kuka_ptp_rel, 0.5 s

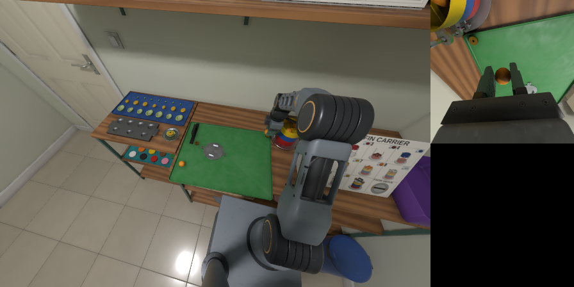R joints -3 35 94 0 50 88, 552 24 156, 1 0 -100, -100 -8 -1, 29. Torso joints 547. Base. Head 14 55. Camera 9 185 744, 55 14 -82, 25 -97 0

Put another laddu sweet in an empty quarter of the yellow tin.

PTP_REL {A1 8.37, A2 11.63, A3 -27.73, A4 0.05, A5 16.12, A6 7.66}
GRIP(27.2)
